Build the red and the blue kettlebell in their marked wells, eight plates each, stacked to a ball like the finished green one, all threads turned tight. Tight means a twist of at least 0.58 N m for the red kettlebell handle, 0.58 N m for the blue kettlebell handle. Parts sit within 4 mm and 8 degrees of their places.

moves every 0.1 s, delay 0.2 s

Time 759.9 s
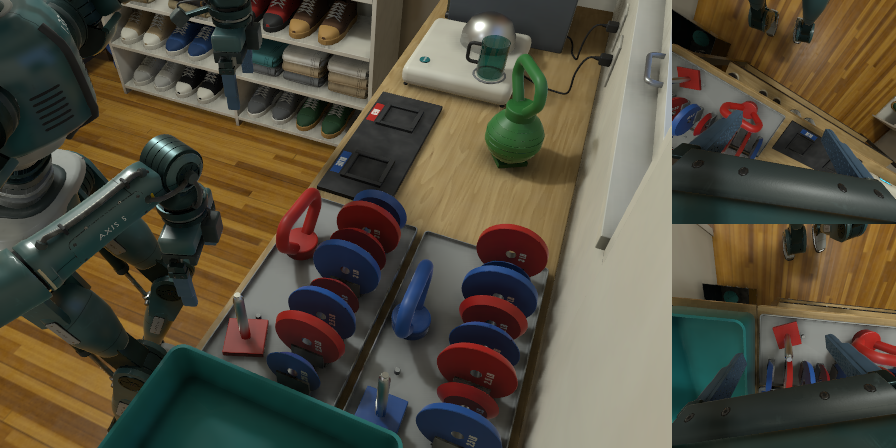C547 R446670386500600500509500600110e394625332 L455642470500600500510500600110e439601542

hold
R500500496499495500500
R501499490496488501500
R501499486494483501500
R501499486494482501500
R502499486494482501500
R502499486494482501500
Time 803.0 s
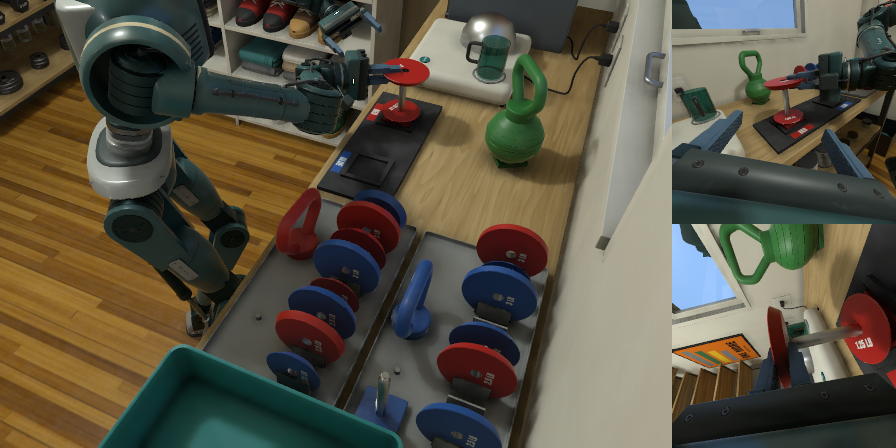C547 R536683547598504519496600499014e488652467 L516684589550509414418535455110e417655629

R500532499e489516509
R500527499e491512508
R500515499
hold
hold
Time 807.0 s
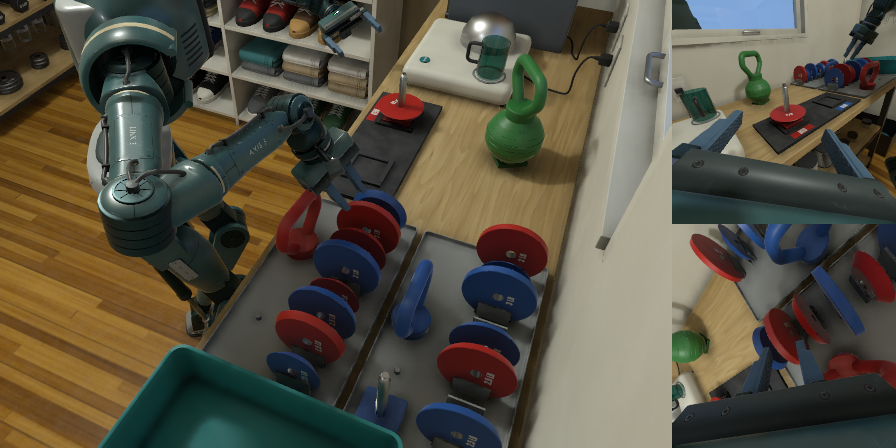C547 R505678429547588502436536432034e428625371 L516683589550509414418535455110e417655629

R474499451489492502500e446508503
R473499451489492501500
R471501452489492501500
R470504453488492500500e448499516
R471507453487491500500e449499518
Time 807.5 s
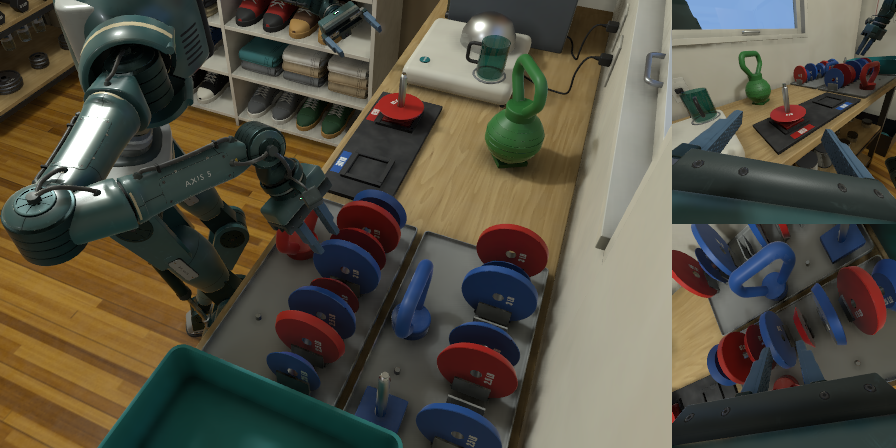C547 R492677403544589492445519419034e398628373 L516683589550509414418535455110e417655629

R474512454487491499500e456498520
R477516457488491499500e463497519
R486512474492494499500e479497512
R494505490e494497504
Re501498500
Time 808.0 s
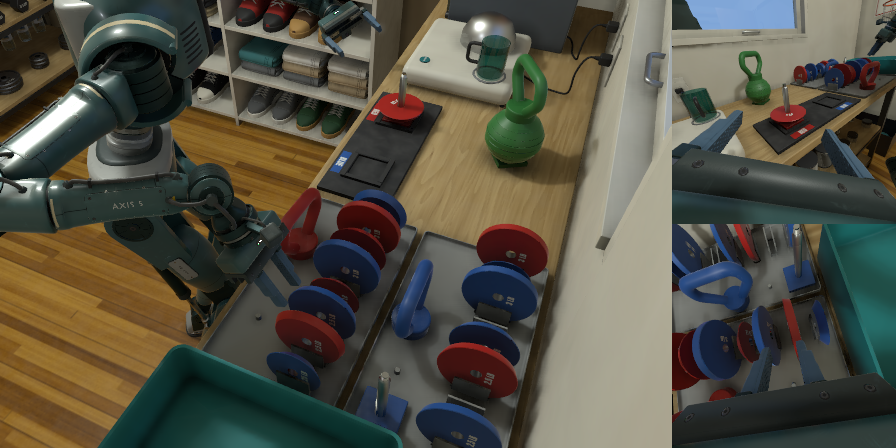C547 R478683380547586480459501409034e377627382 L516683589550509414418535455110e417655629

hold
hold
R507512499
R514523497500499499500
R516527495e520507490
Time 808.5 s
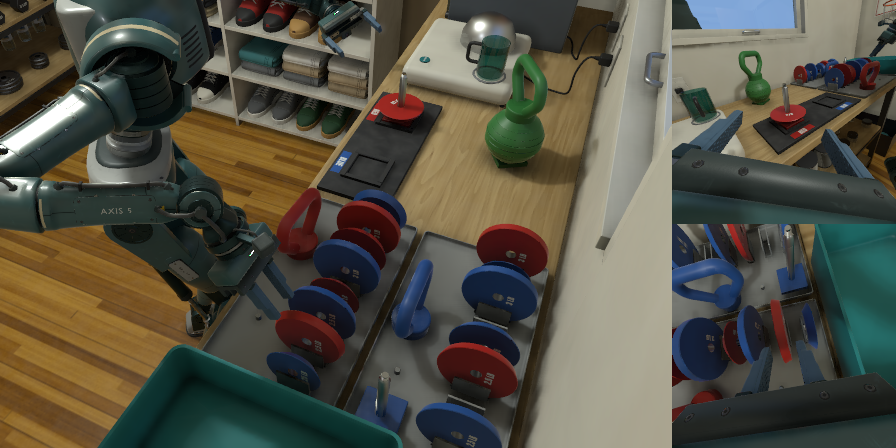C547 R478684379548585479459500409034e378626382 L516683589550509414418535455110e417655629

R514525494500500500500e519508491
R511520496e516508493
R509514497e511505495
R505508498
hold
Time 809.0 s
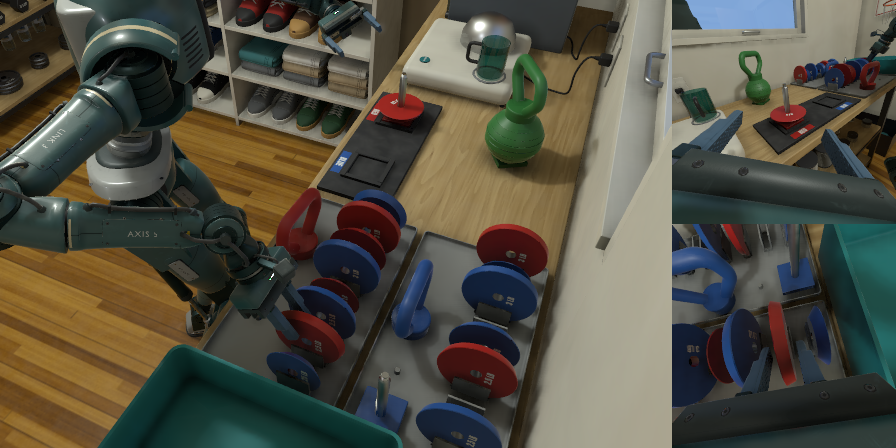C547 R485696377548585479460501408034e387630377 L516683589550509414418535455110e417655629

hold
R499500500500500500466
hold
hold
hold
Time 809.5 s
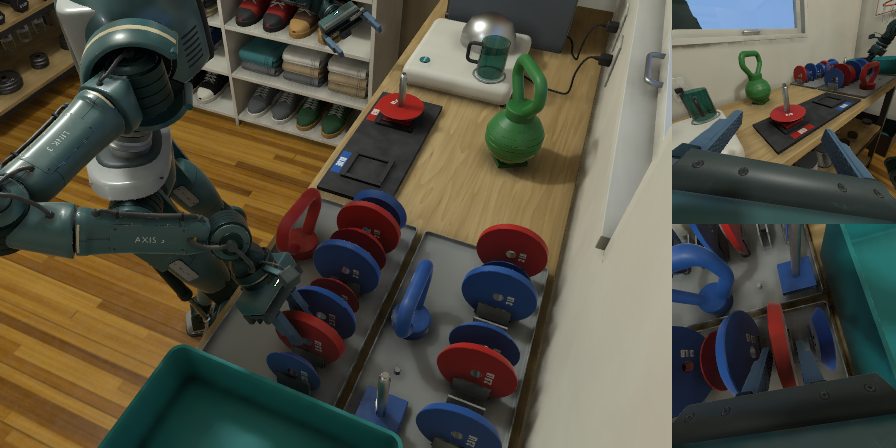C547 R486698376548585479460501408024e388630377 L516683589550509414418535455110e417655629

hold
hold
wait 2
R500489500
R500477500
R502462500e493496503
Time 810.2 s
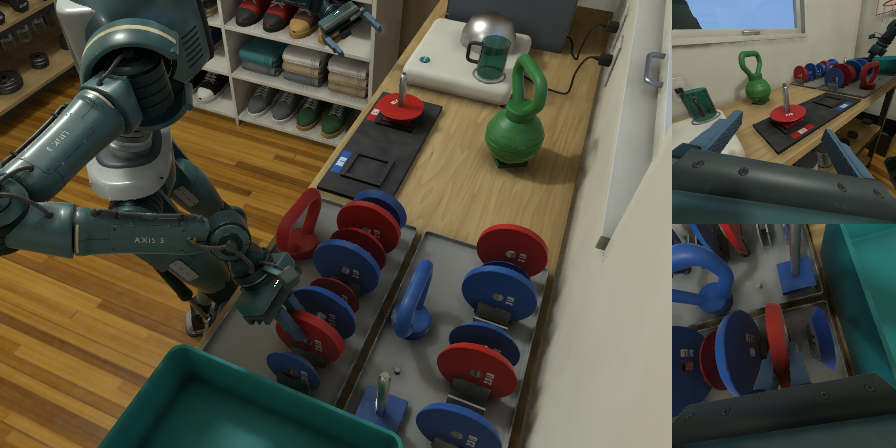C547 R486698376548585480460501408014e387629377 L516683589550509414418535455110e417656629

R500451501499501498500e490496504
R503444502500504495500e491499504
R507442504500508492500e497502502 Le501498500
R514444512502510490500e508504497
R519449522504510490500e519504492
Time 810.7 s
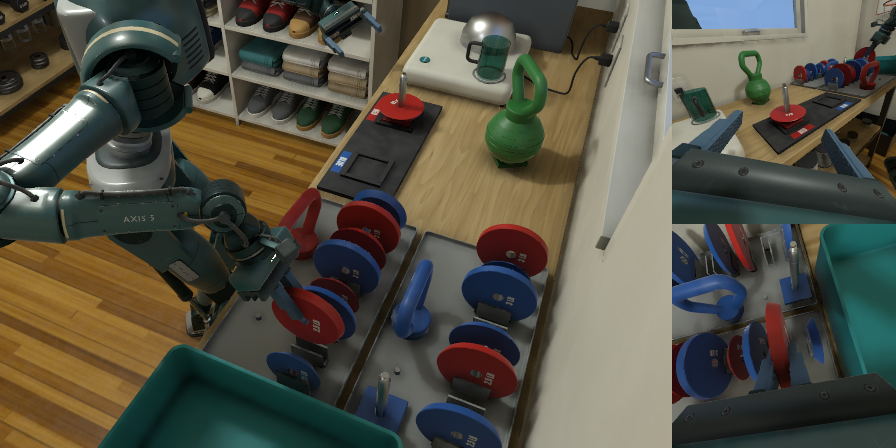C547 R486677377548585479456502410014e385628378 L516683589550509414418535455110e417655629

R525457532506509490500e529503488
R528466540508509490500e539502487
R529475545509508491500
R528482548510507492500
R526488550510506493500
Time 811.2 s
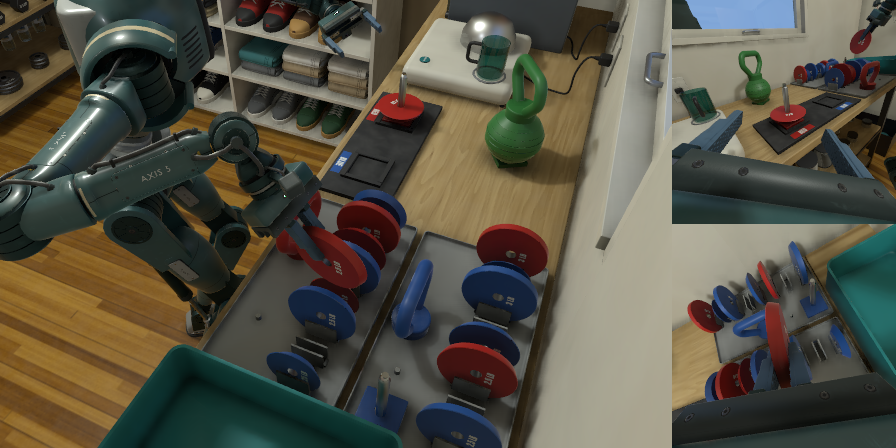C547 R498657391556580478442519421014e402628372 L516683589550509414418535455110e417655629

R525491551511505493500
R523494552511504493500
R521495553511504493500
R519497554511504494500
R518498554511504494500
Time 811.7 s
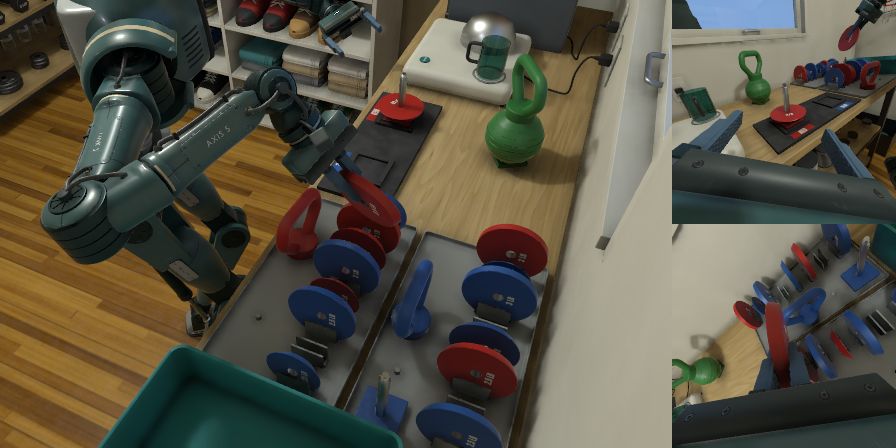C547 R511653418563577488438540432014e429625371 L516683589550509414418535455110e417655629

R517499554511504493500
R515500555511504492500e548496519
R512500555510504492500e549495523
R511499555510504492500e549498528
R509500555510503491500e547502533
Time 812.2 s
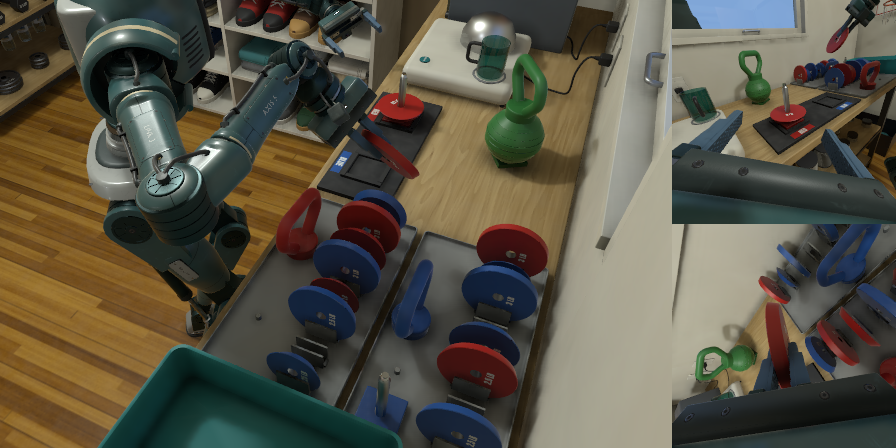C547 R521655447570571498439559447014e456623380 L516684589550509414418535455110e417655629

R508500555509503490500e546505538
R507499555509503490500e544505543
R507500555509503489500e541506546
R506500555509503488500
R505502555508503489500
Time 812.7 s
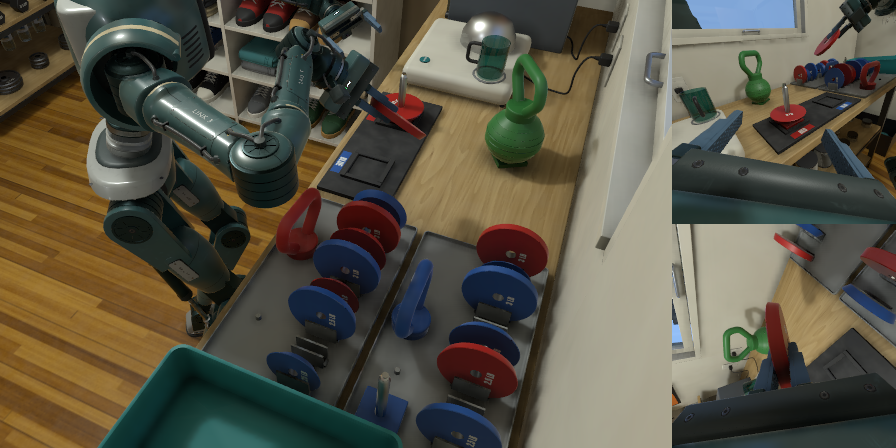C547 R526657476580560504445575462014e481625401 L516684589550509414418535455110e417655629

R506501555508502488500
R506503555508501488500
R506504554508500487500
R507506553508500487500
R507508553508499487500e506514548
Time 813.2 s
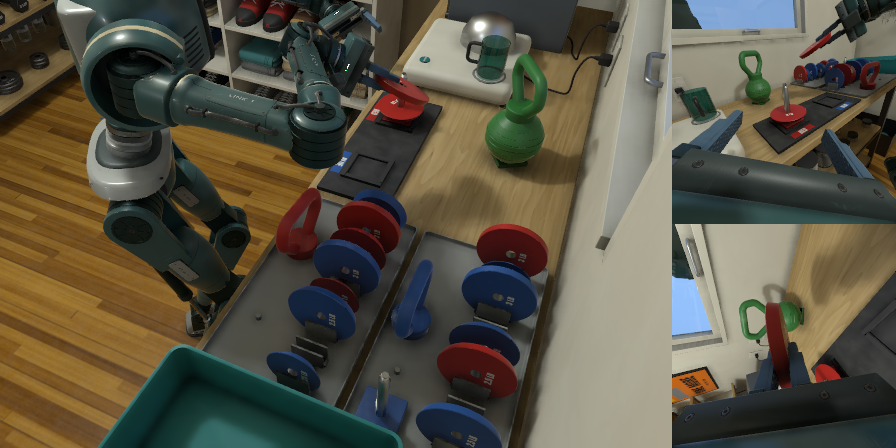C547 R530660505590543508460589477014e494634429 L516684589550509414418535455110e417655629

R508511552508499486500
R508514550508498486500
R508518548507498486500
R508522545508497485500
R507524540508496486500e487523538
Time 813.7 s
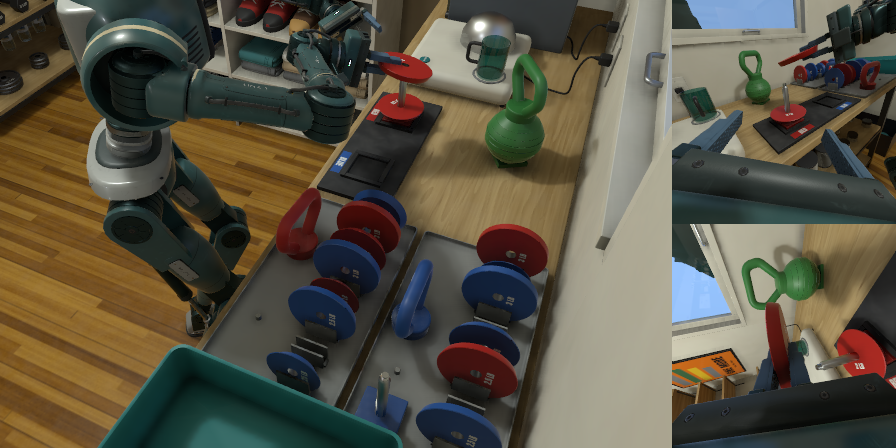C547 R534667533597521514480598490014e494644455 L516684589550509414418535455110e417655629

R504516524504497490500e491513524
R501503508501499495500e497503510
Re500500501
hold
R500499498
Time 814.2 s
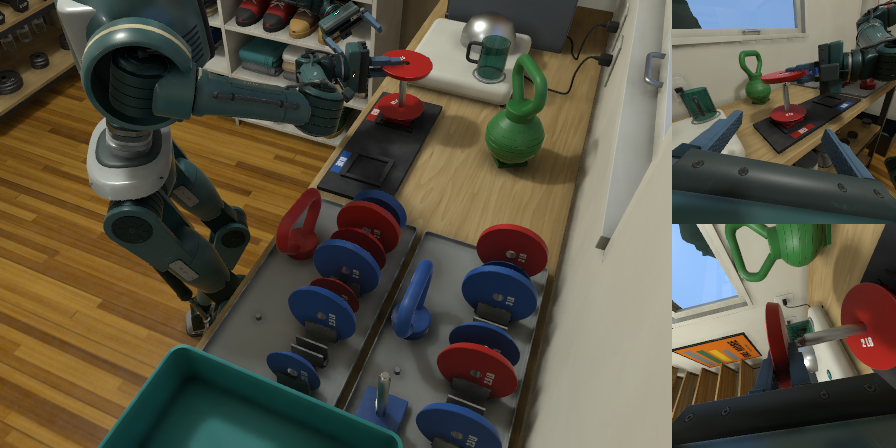C547 R537676547598505519495600499014e490650465 L516684589550509414417535455110e417655629

R499505498
R498511498501500498500
R499514498
R499516499
R499522500e494511507
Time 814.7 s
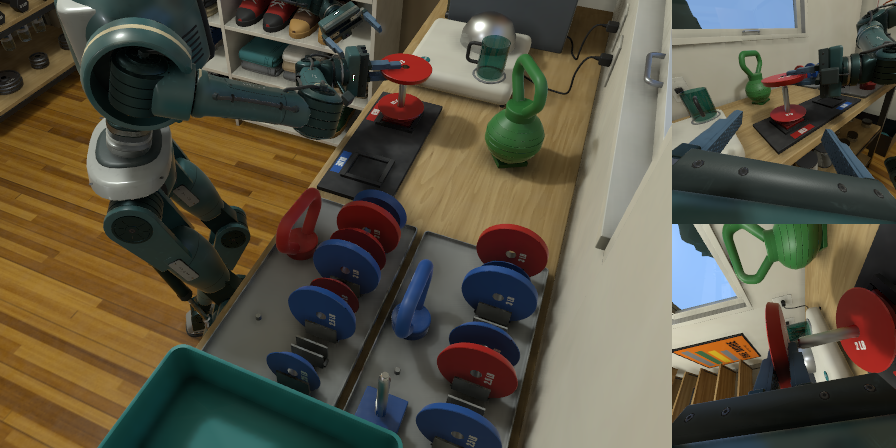C547 R536680547598505519495600499014e489653465 L516684589550509414418535455110e417655629

R500530499500501498500e492513508
R500531498
R500523498
R500512498
hold
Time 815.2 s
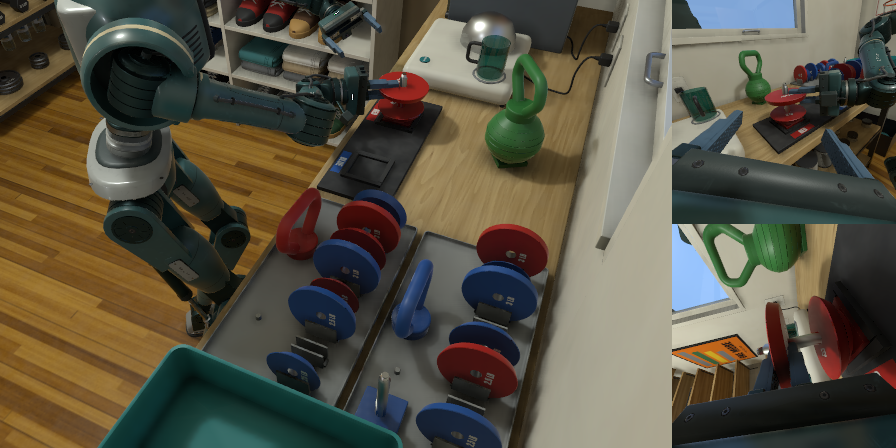C547 R536694547598504519496600499014e485660468 L516684589550509414418535455110e417655629

hold
hold
R500498498500501498520
hold
hold
hold
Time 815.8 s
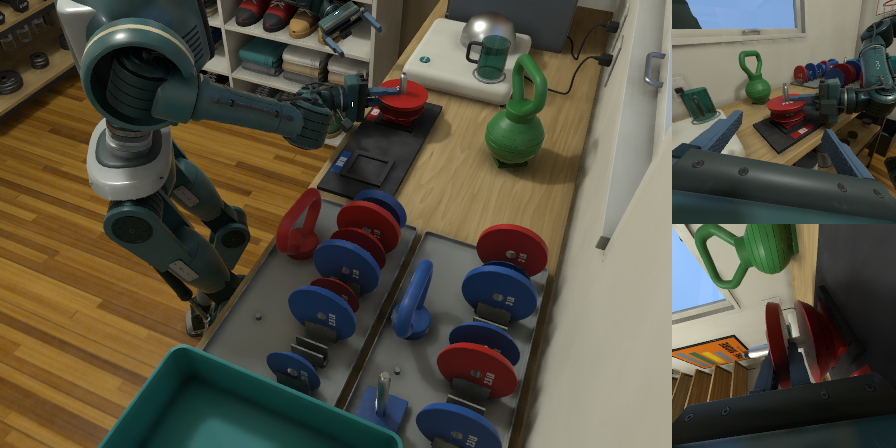C547 R536696547598504519496600499022e484661469 L516684589550509414418535455110e417655629

R495498497
R486498495
R472499493
R460499493e498505496
R459500492497499503500e500502494
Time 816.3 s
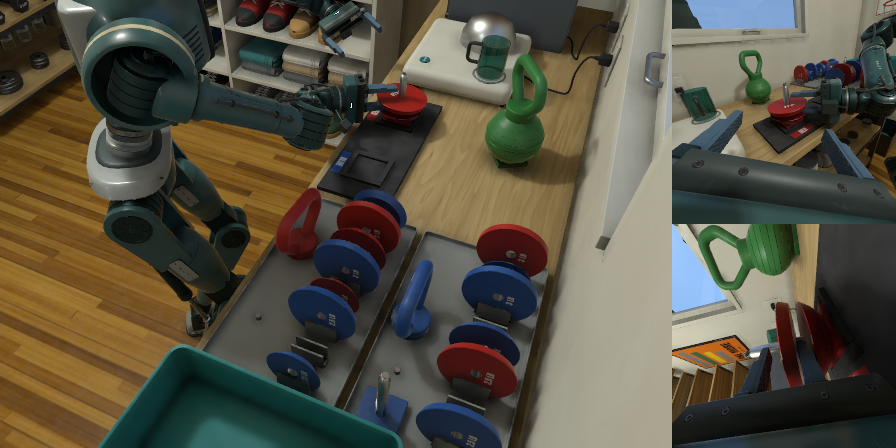C547 R534696545598503518497600499035e484662467 L516684589550509414417535455110e417655629

R467501490492498507500e504498489
R478501483488497511500e509492482
R484498475486497513500
R489493467486497513500
R492490461486497512500
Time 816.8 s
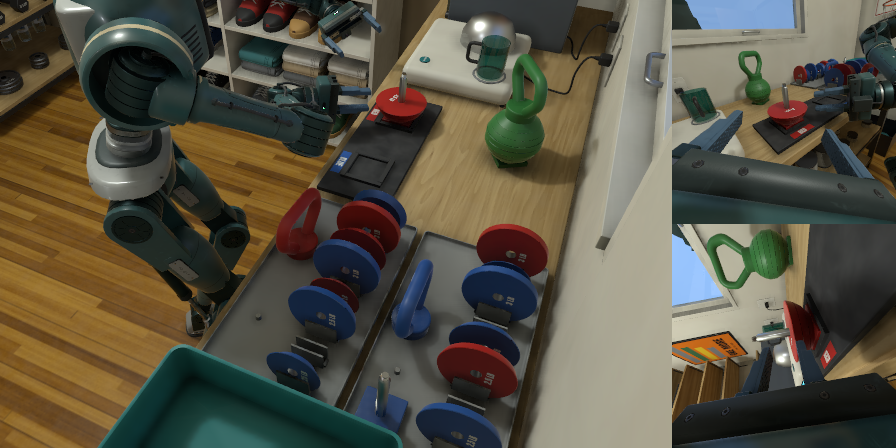C547 R517696539596516521486598487034e487659459 L516684589550509414418535455110e417655629

R494488457486497512500e512475458
R495488455486496513500e509472456
R497488454486496513500e505472453
R498489453486496513500e501471452
R498489453486495513500e496470451
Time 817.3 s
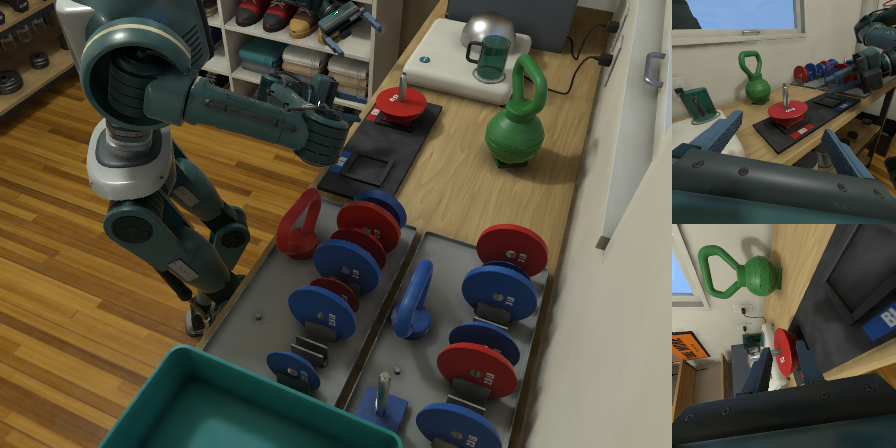C547 R514689518589542520467587462034e493646437 L516684589550509414418535455110e417655629

R498489453487495512500e491470451
R499490453487495512500e486471452
R499492453487495512500e482470452
R499492453487495512500e478472455
R499493453487495512500
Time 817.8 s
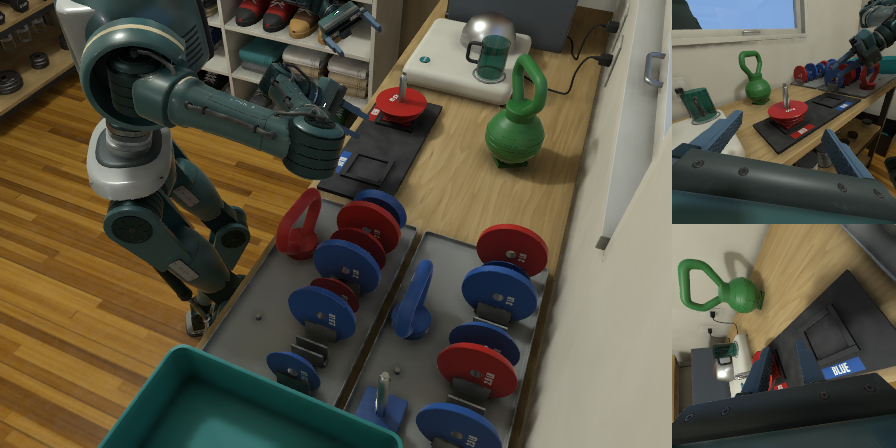C547 R513683493575564514455566440034e487630411 L516683589550509414418535455110e417655629

R498493453487494512500
R497493452487494512500
R494494450487494512500
R492495449487494512500
R491497450487493511500
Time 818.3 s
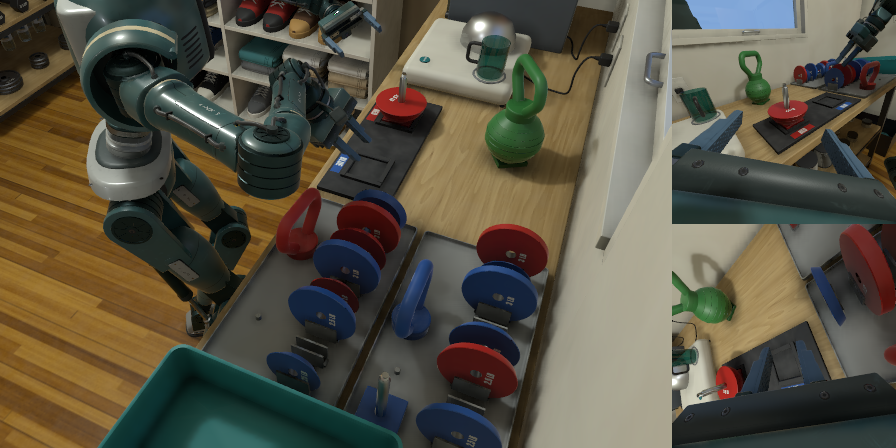C547 R512680468558581504451539422034e470621390 L516683589550509414418535455110e417655629

R491499452486493511500
R493504458486493511500
R497510468487493511500
R499510480490494509500
R500505492
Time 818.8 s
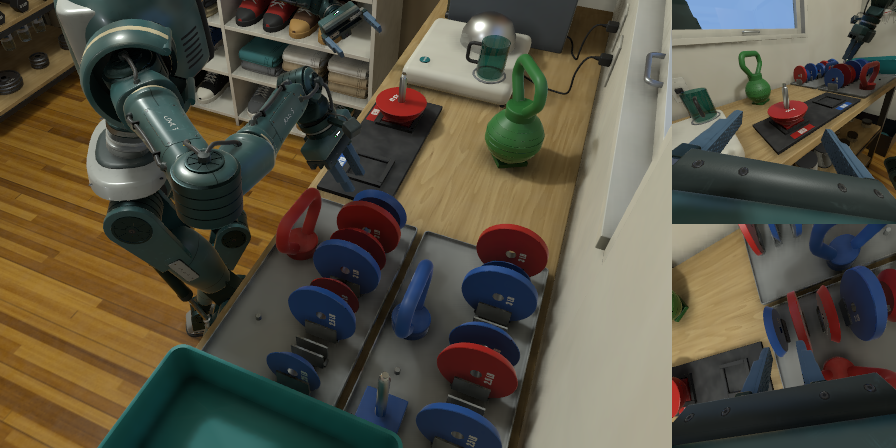C547 R507680444541590490457510410034e456622380 L516683589550509414418535455110e417655629

R500501498498499501500
hold
hold
R505513499e504498503
R509525497499500500500
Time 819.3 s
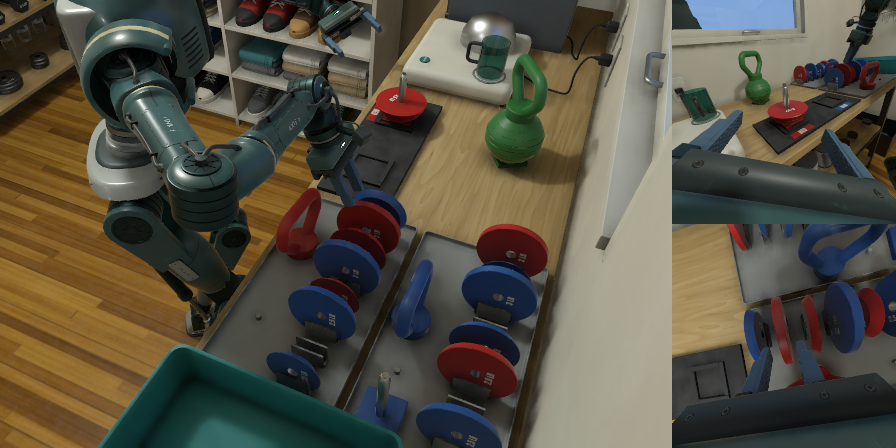C547 R507682440536592485460501408034e456622380 L516683589550509414418535455110e417655629

R512529496
R511527496
R508522496
R506516497
R503508498
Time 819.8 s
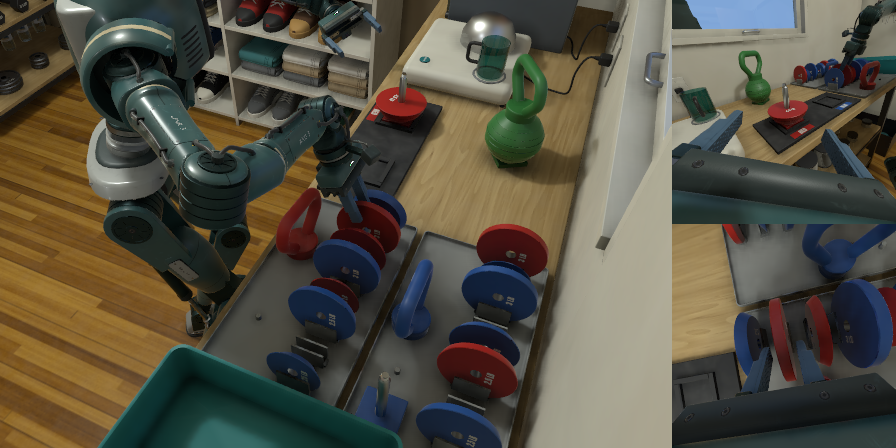C547 R512694438536592484460500408034e460624382 L516684589550509414418535455110e417655629

hold
R500500500
R500500501500500500466
hold
hold
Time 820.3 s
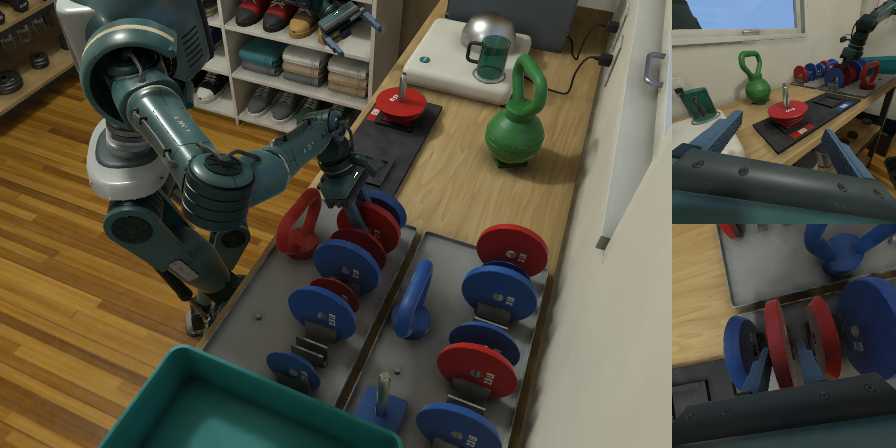C547 R513697438536592484460500408033e460624382 L516683589550509414418535455110e417655629

hold
hold
hold
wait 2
R500489500500500500500
R500477500
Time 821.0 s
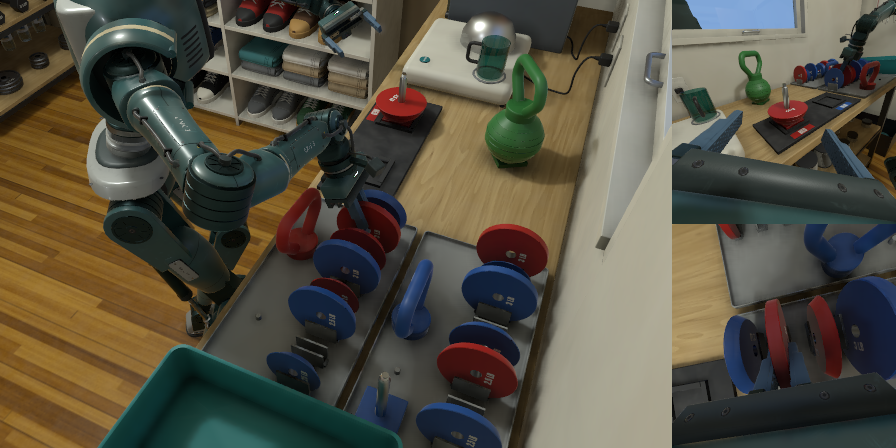C547 R513697438536592484460500408014e460624382 L516683589550509414418535455110e417655629

R501462500
R500453501500501497500
R499443502503503494500
R500440506506506490500
R501442514509507486500
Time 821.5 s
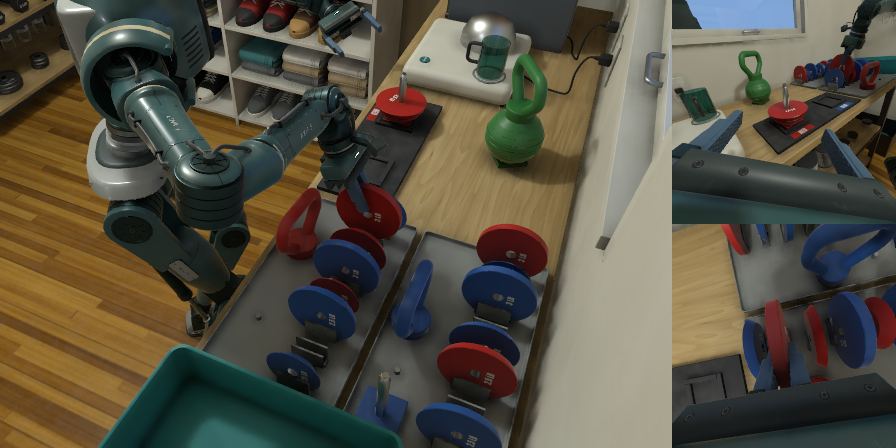C547 R513680438537592485458502409014e456621380 L516683589550509414418535455110e417655629

R502449524510507485500e502488503
R504459535511507486500e513485508
R506469543512506486500e522486515
R508479548513505487500e527487520
R510487551514505487500e531490524
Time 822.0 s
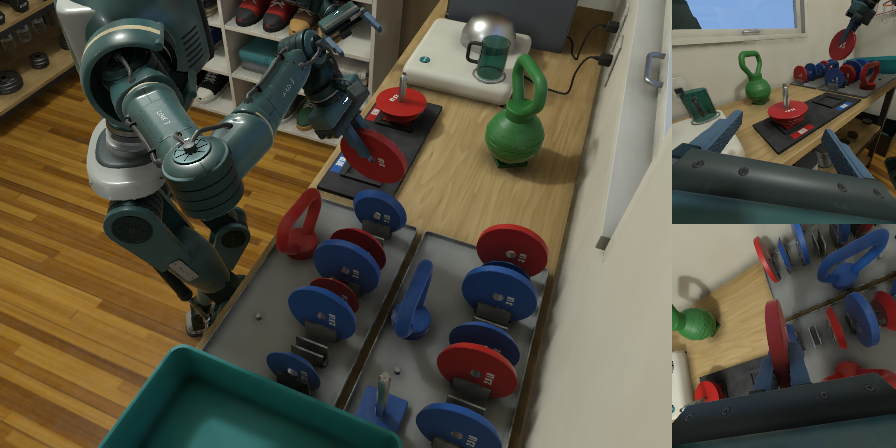C547 R515657452556583496451529418014e460615383 L516684589550509414418535455110e417655629

R512493554514505487500e536494531
R512498555514505487500e537498535
R513500555514504487500e535500537
R513502554514504487500e534507541
R513502553514504487500e531509543
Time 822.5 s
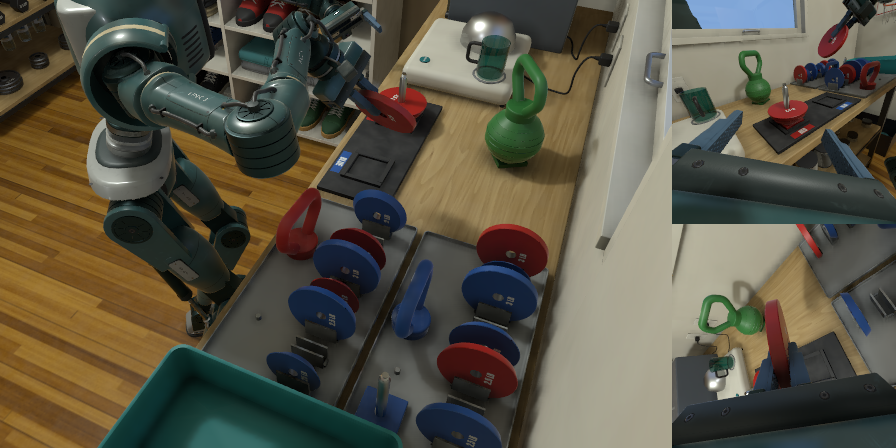C547 R521656480573568509453559434014e478613400 L516684589550509414418535455110e417655629

R512502553515504487500e528514547
R511502552514504487500e524516549
R510502551514504487500e520519550
R511504551514505487500e517523551
R511504551515505486500e512523551 Le501497500
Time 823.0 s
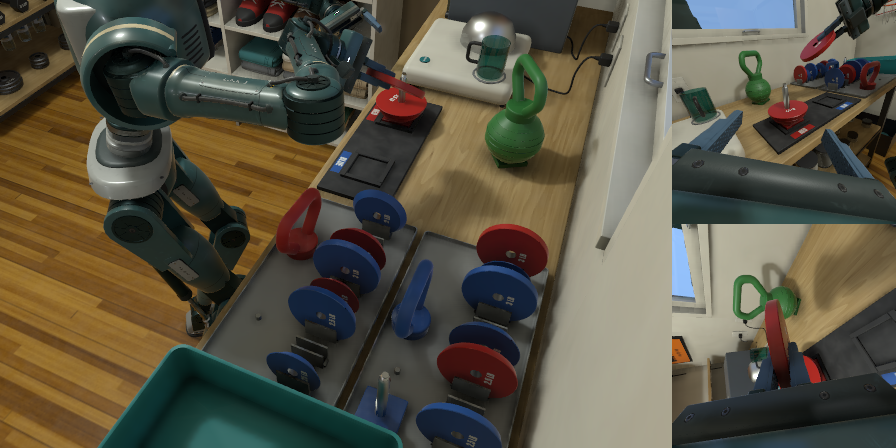C547 R528660508586548518464582455014e493621425 L516684589550509414417535455110e417655629

R510507550514504486500e507525551
R510509549514503486500e502527551
R510511546514504486500e498527548
R509516542514504486500e493530548
R507523534514504486500e489533541
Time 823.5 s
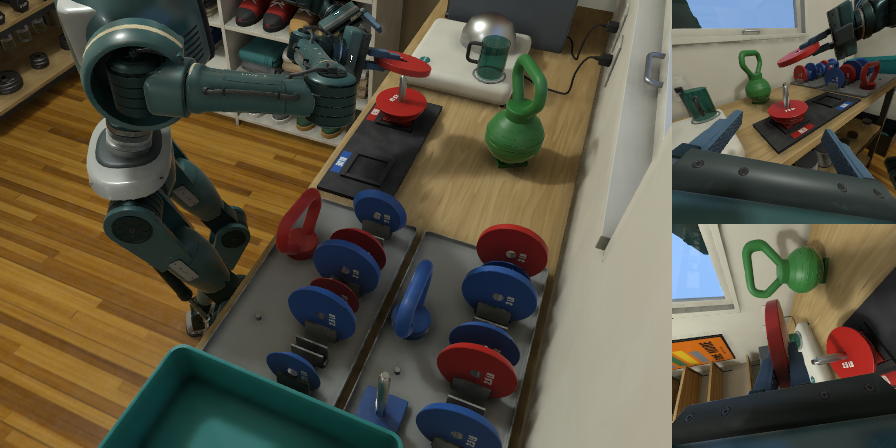C547 R534665535595523521481596481014e496634452 L516684589550509414418535455110e417655629

R505525526513503487500e487532534
R502516513508502491500e490522521
R501503503e496508507
R501496497e500500501
R500496498500500497500e501498500
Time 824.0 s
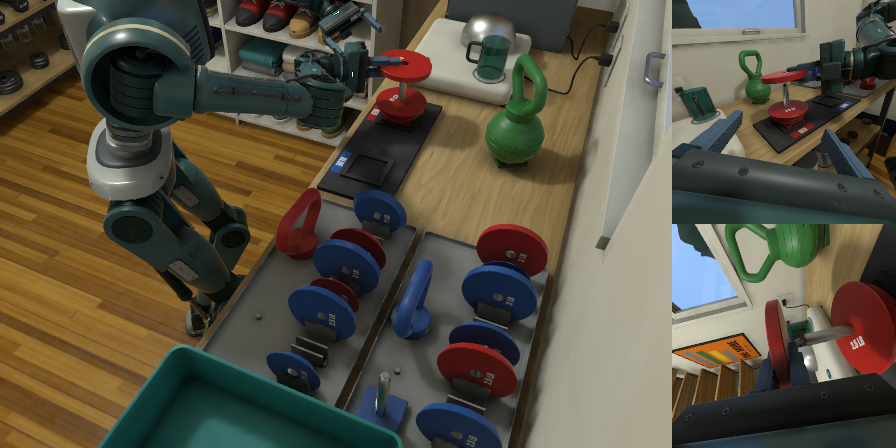C547 R536676547598506519494600499014e491647466 L516684590550509414418535455110e417655629

R500497499
hold
R500497499
R500503500
R500509502501500497500
R499513502
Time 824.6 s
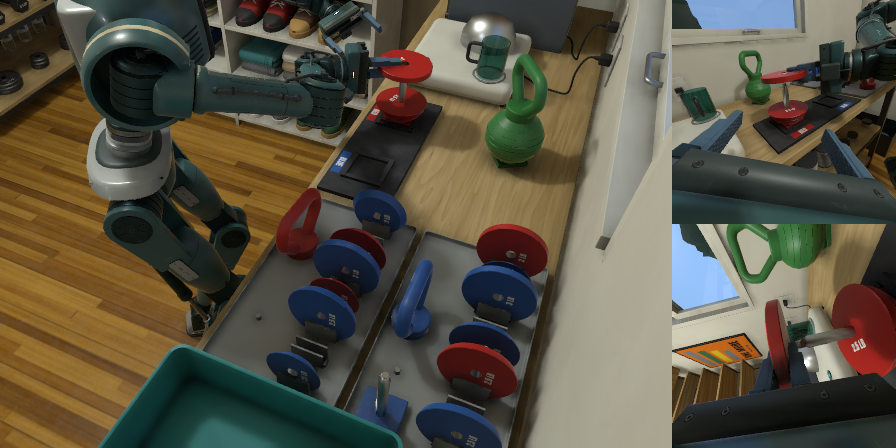C547 R536676546598505519495600499014e491647466 L516684589550509414418535455110e417655629

R499513501
R499517499
R499521499
R499523499
R500517500e494510506
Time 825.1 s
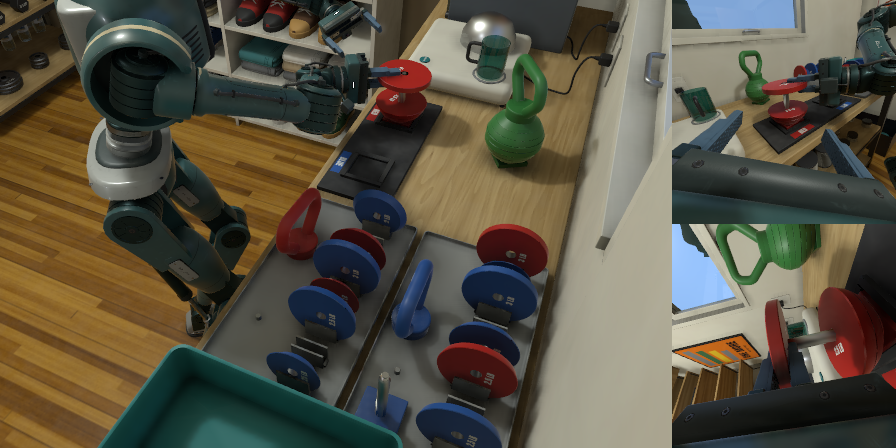C547 R536685547598504519496600500014e488653468 L516684589550509414418535455110e417655629

R500508500e496504505
R499501499e499500502
hold
hold
hold
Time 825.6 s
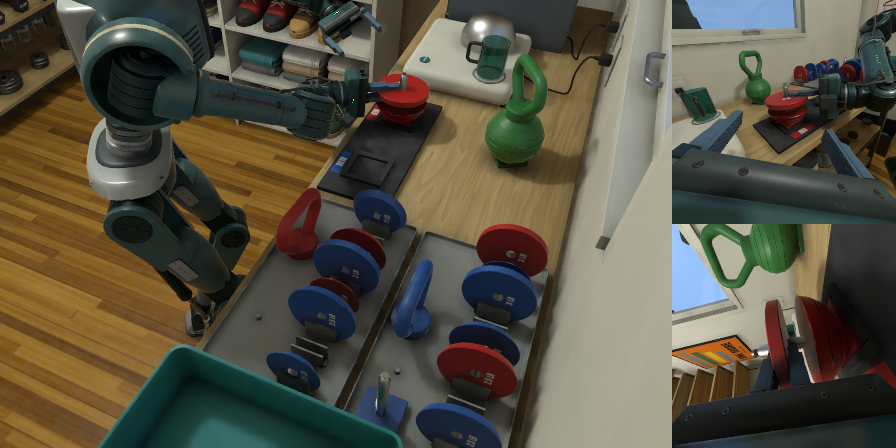C547 R536693547598504519496600499014e487656470 L516684589550509414418535455110e417655629

hold
R500498500501500498520
hold
hold
hold
R494498498
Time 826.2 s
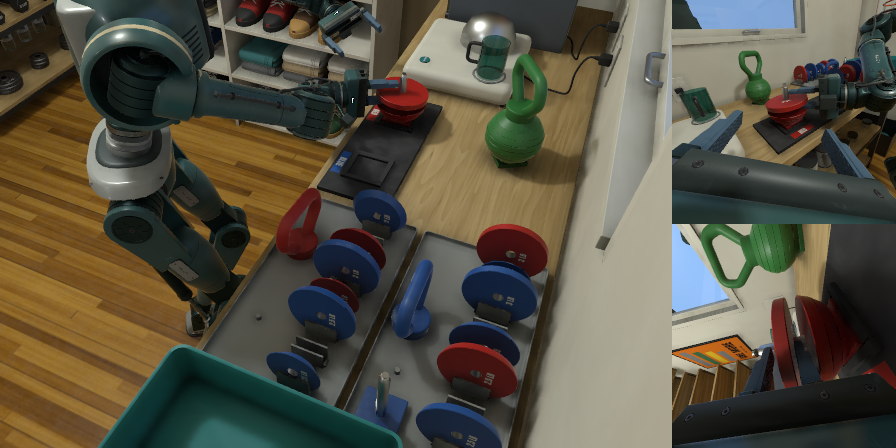C547 R536693547598503519496600500035e486656470 L516684589550509414418535455110e417655629

R485498496
R471499494
R458500492
R460501492497501502500e499503498
R472500490492503508500
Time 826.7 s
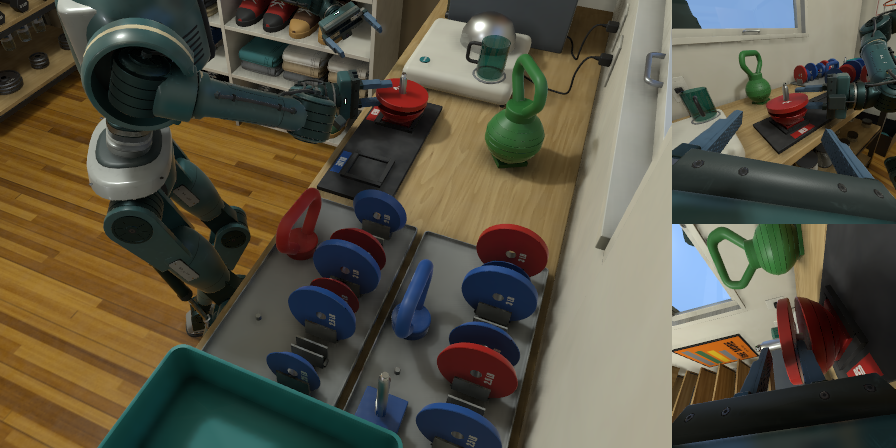C547 R528693545598503519497600500035e486658468 L516684589550509414418535456110e417655629

R488496484489504512500
R499491474488504514500
R507485466488504514500
R511481461488503514500e515474464
R514480457488502514500e513471459
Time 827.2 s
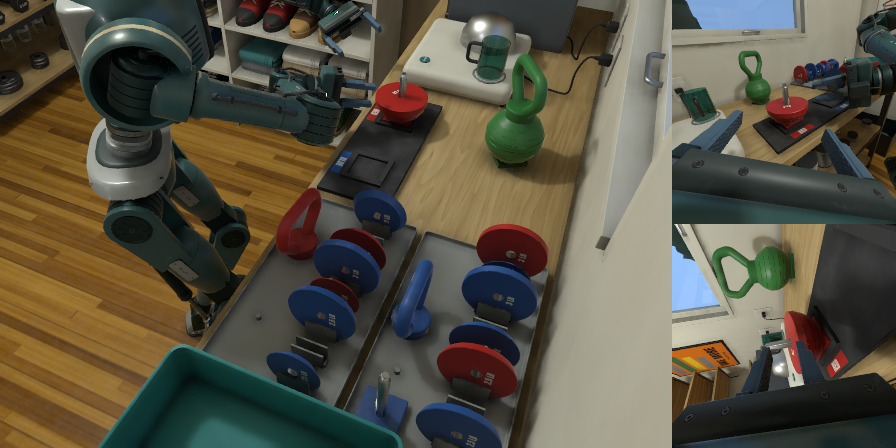C547 R522689534596525511477596483034e491652460 L516684589550509414418535455110e417655629

R517480455488501514500e509471457
R518482455488500515500e505472455
R519484455488499515500e501473455
R521486454489498514500e497473454
R522488453489497513500
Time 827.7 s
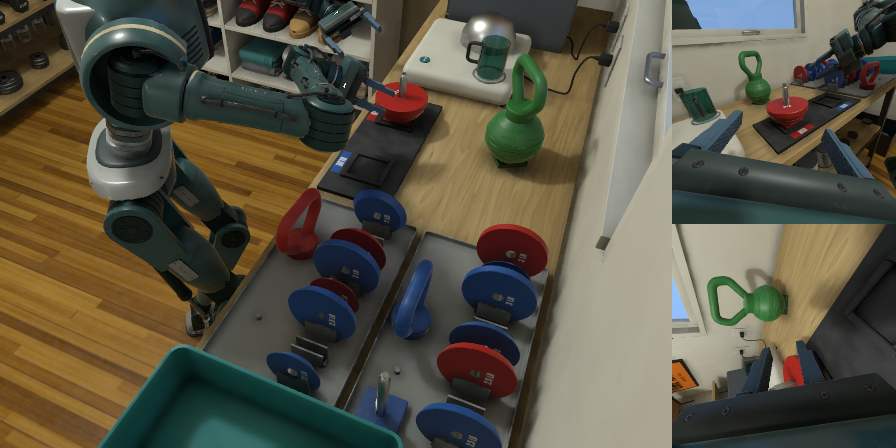C547 R530679510586551502454580463034e495637437 L516684589550509414418535455110e417655629

R522490452488496513500
R521492452488495513500
R522494452489494512500
R522495452489493511500
R522497451488493510500e484486471
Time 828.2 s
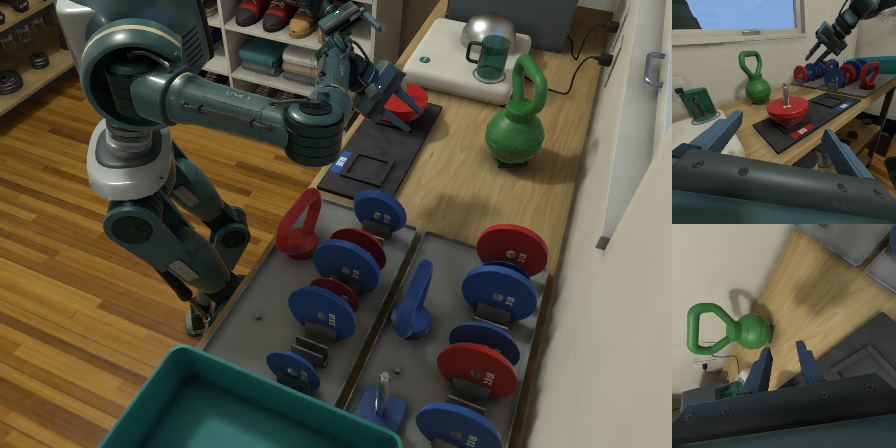C547 R542674485572569495441558444034e489626414 L516683589550509414418535455110e417655629

R522499451488492510500e485487476
R522500451488492510500
R522501451489492509500
R523502451489491508500
R523504451489490507500
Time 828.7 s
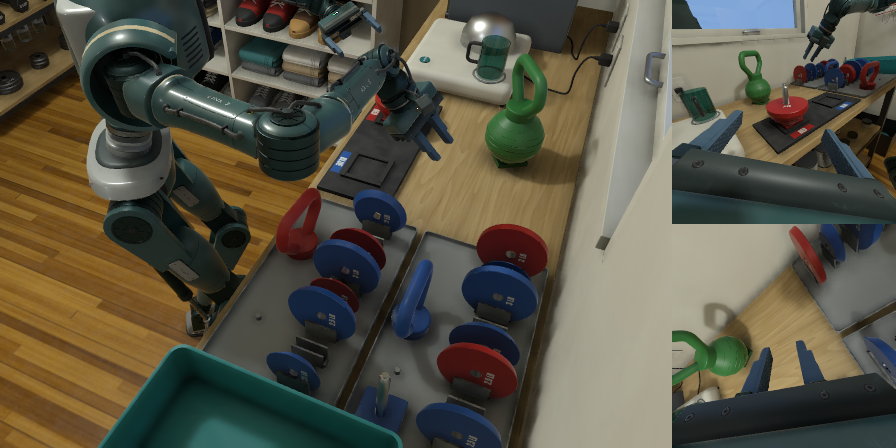C547 R554673459560579489442534426034e481621402 L516684589550509414418535455110e417655629

R523506452488490507500
R524510453488490507500
R525516456488490507500e504501504
R526522459488490507500
R521519471491492505500
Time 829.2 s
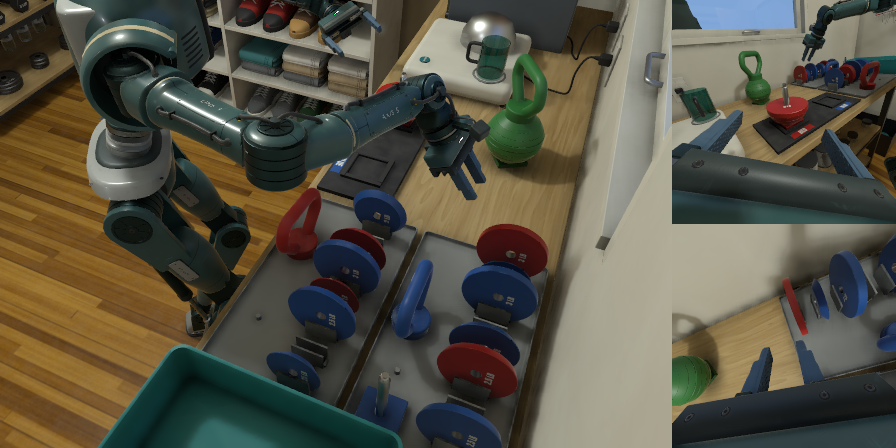C547 R566678434551584482453510412034e479621399 L516683589550509414418535455110e417655629

R510511486495496503500
hold
hold
hold
R507512498
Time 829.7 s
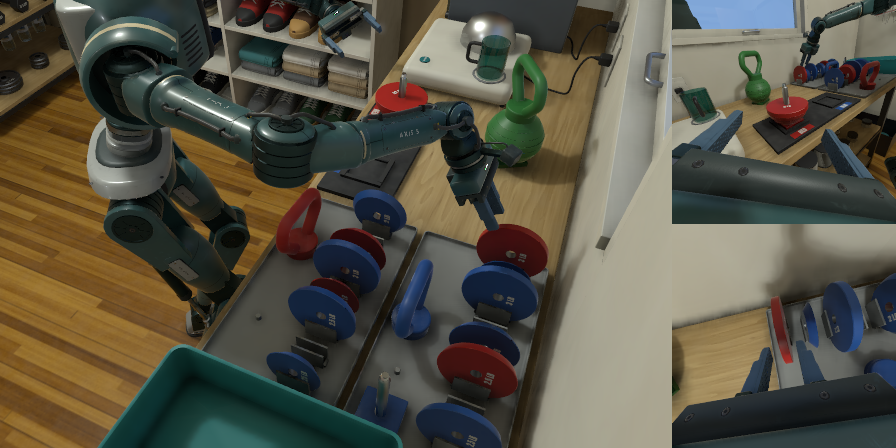C547 R572683426548585479460500408034e481623401 L516684589550509414418535455110e417654629

R514523495500499500500
R516528494
R515525494
R511520496
R508515497
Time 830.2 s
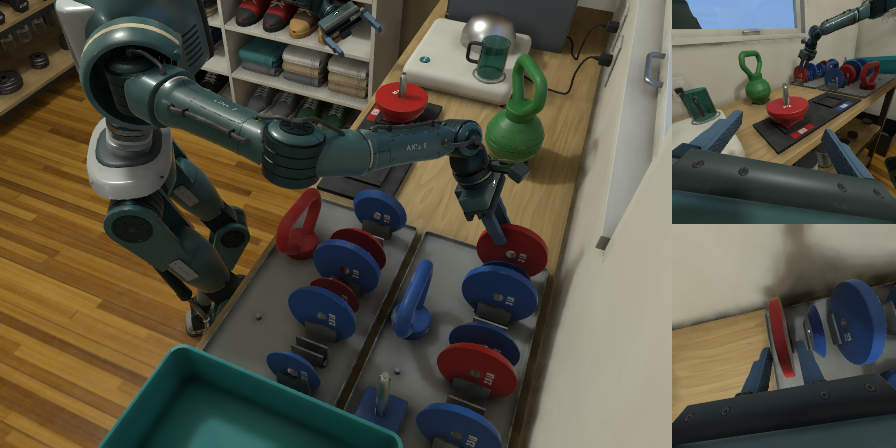C547 R578693424548585479461500408034e484628406 L516683589550509414418535455110e417654629

R504508498
hold
hold
R500500500500500500466
hold
hold
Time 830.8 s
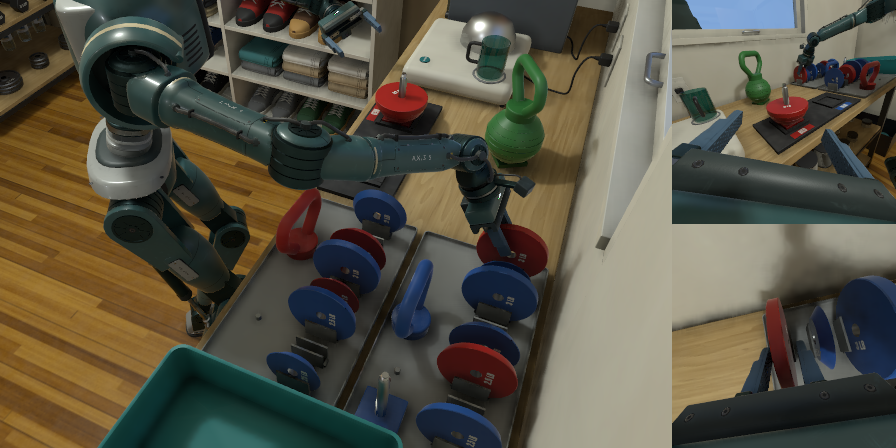C547 R580697423548585479461500408033e485631409 L516683589550509414418535455110e417654629

hold
hold
hold
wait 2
R500489500
R500477500
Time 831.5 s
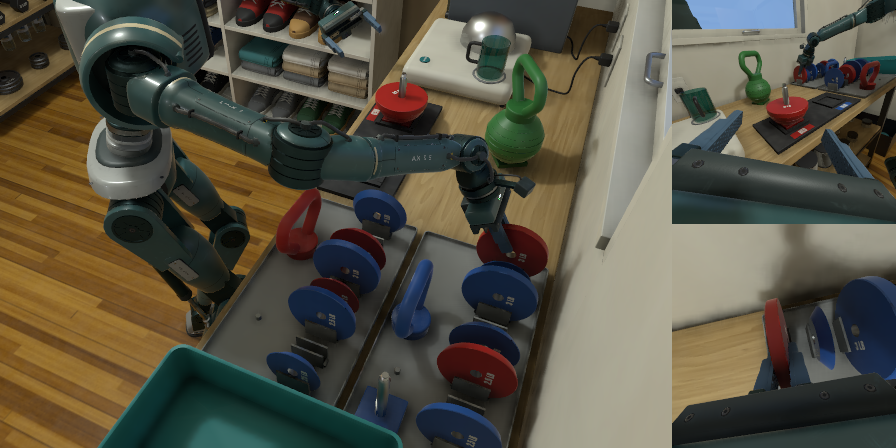C547 R580697423548585479460500408014e485631409 L516683589550509414418535455110e417654629

R500461500
R500451501500501497500e496478493 Le500500501
R497449509504504494500e493478489
R494456518509508491500e491484487 Le499503499
R490464533513509489500e492489488
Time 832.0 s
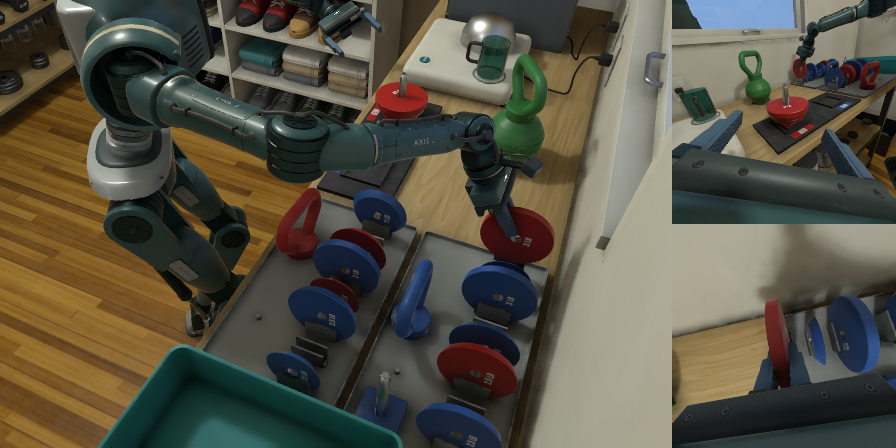C547 R579682424548585480458502409014e484623406 L516684589550509414418535455110e417655630

R486473543513508490500e494493492
R484477550512507490500e499496498
R482481551511507491500e500495501
R481483552512507491500e503498504
R482484551512507491500e505499507
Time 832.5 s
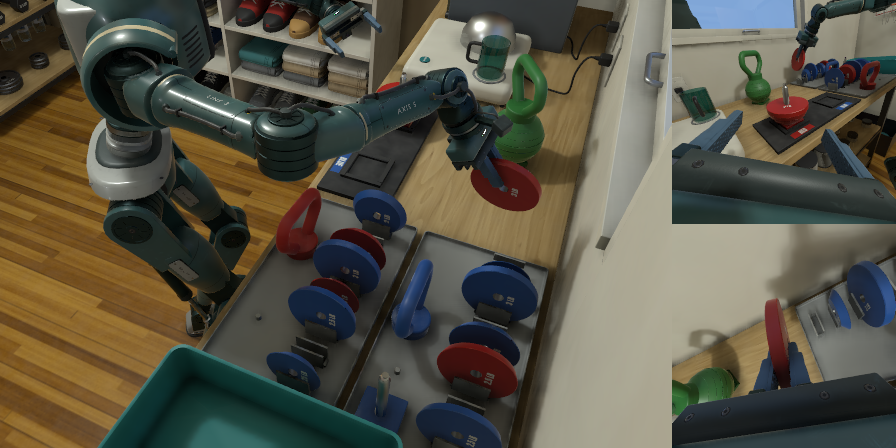C547 R572670445559580490448529420014e482620403 L516684589550509414418535455110e417656629

R482485551512507490500e506498509
R481488551512506490500e507500511
R481488551512505489500e509504514
R481489550512506489500e511503519
R480490551512505489500
